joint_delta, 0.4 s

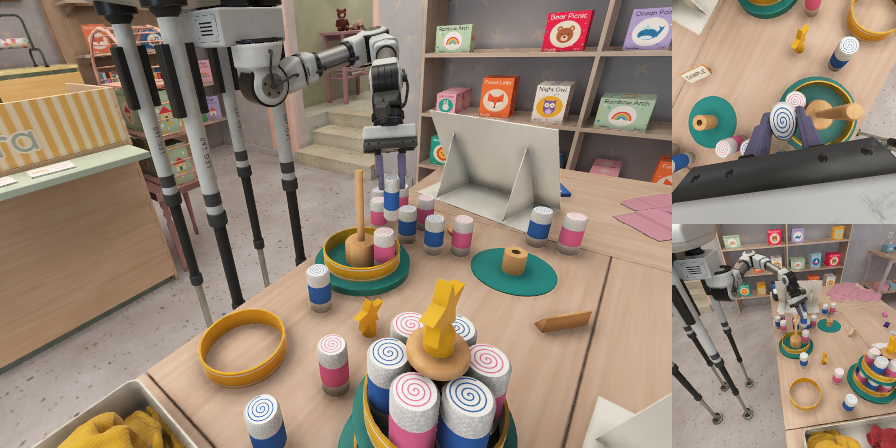R joints -75 101 92 133 89 51 -9, 659 -38 975, 32 -39 -86, -78 -63 -1, 32. Torso joints 674. Base. Camera 1026 -643 1274, -58 66 -49, 77 63 -6

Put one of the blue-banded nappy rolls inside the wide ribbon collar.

R478497507523509495499497 B500500500
